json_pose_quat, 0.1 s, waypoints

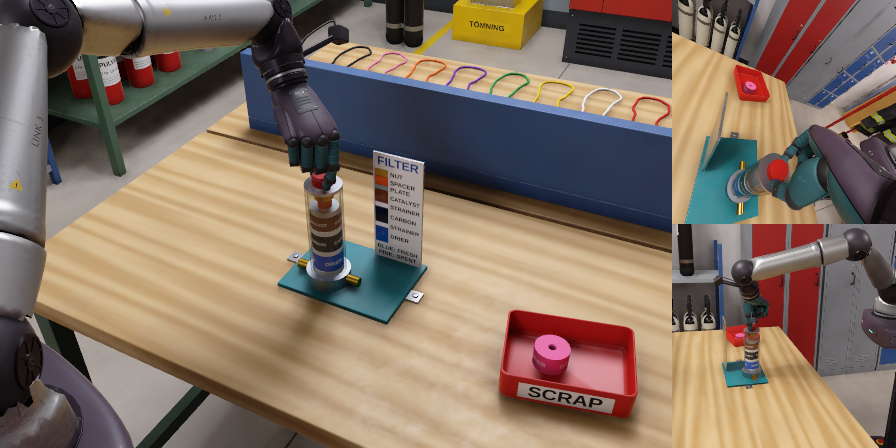R 600 111 205, 0 0 -100, -32 -95 0, 14, tips 16 26 124, 15 66 125, 7 45 62, -10 43 56, -22 41 51. Base. Camera -23 -532 762, 58 57 -59, 68 -73 -5
{"arm": {"position": [0.600, 0.111, 0.205], "rotation": [0.000, 0.987, -0.163, -0.001], "gripper": 0.014, "thumb": [0.016, 0.026, 0.124], "index": [0.015, 0.066, 0.125], "middle": [0.007, 0.045, 0.062], "ring": [-0.010, 0.043, 0.056], "little": [-0.022, 0.041, 0.051]}, "base": [0.000, 0.000, 0.000]}

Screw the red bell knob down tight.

{"arm": {"position": [0.601, 0.110, 0.206], "rotation": [0.001, 1.000, -0.006, 0.003], "gripper": 0.015, "thumb": [0.016, 0.024, 0.124], "index": [0.015, 0.067, 0.125], "little": [-0.021, 0.041, 0.052]}, "base": [-0.001, 0.000, 0.000]}
